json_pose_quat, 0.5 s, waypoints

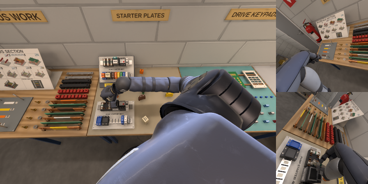R 449 -146 120, 0 -1 -100, 85 53 0, 1, tips 16 36 124, 17 58 125, 6 45 63, -10 43 56, -22 42 51. L 495 359 431, 0 0 -100, -100 0 0, 96, tips 15 12 123, 21 -106 124, 4 -106 125, -13 -107 122, -28 -104 102. Base. Head -44 57. Camera 100 -48 727, 39 -37 -84, -69 -72 0
{"right": {"position": [0.449, -0.146, 0.120], "rotation": [0.002, 0.486, 0.874, -0.003], "gripper": 0.001, "thumb": [0.016, 0.036, 0.124], "index": [0.017, 0.058, 0.125], "middle": [0.006, 0.045, 0.063], "ring": [-0.010, 0.043, 0.056], "little": [-0.022, 0.042, 0.051]}, "left": {"position": [0.495, 0.359, 0.431], "rotation": [0.001, 0.707, -0.707, 0.000], "gripper": 0.096, "thumb": [0.015, 0.012, 0.123], "index": [0.021, -0.106, 0.124], "middle": [0.004, -0.106, 0.125], "ring": [-0.013, -0.107, 0.122], "little": [-0.028, -0.104, 0.102]}, "base": [0.000, 0.000, 0.000], "head": [-0.768, 1.003]}

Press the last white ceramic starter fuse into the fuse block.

{"right": {"position": [0.486, -0.121, 0.076], "rotation": [0.002, 0.363, 0.932, 0.001], "gripper": 0.000, "thumb": [0.020, 0.053, 0.118], "index": [0.019, 0.043, 0.119], "ring": [-0.011, 0.042, 0.056], "little": [-0.021, 0.041, 0.052]}, "base": [0.000, 0.000, 0.001]}
